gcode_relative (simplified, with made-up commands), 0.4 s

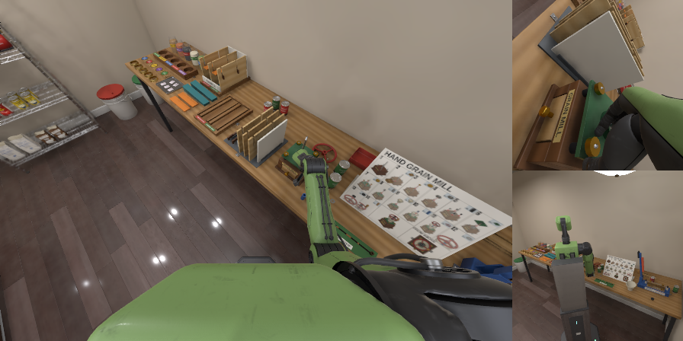R 568 -222 130, 21 -42 -89, 90 44 0, 20, tips 15 22 124, 15 71 126, 6 44 74, -10 40 66. Base. Head 0 58. Camera 119 0 803, 53 0 -85, 0 -100 0

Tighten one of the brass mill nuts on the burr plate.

G91 G1 X0.4 Y-0.3 Z-0.7 A0.0 B0.0 C0.0 S14.8
M100 (thumb) -0.1 3.4 1.0
M100 (index) 0.2 -5.8 0.0
